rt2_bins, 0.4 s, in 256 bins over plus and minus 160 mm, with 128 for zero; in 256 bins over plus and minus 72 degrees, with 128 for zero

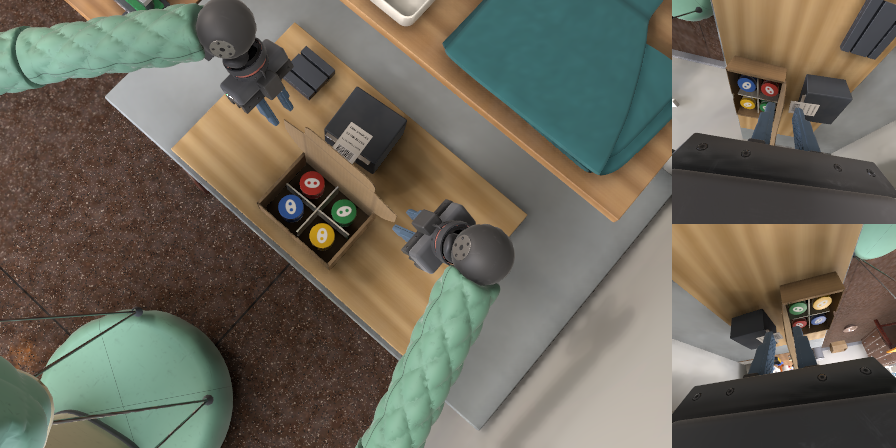R 648 -432 184, 12 56 -82, -98 21 0, 26. L 711 -144 200, -9 -40 -91, 98 -22 0, 26. Base. Camera 392 -440 1314, 17 10 -98, 49 -87 0

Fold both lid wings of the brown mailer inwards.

0 129 134 120 128 128 128 195 126 124 118 128 128 128 195 128 128 128
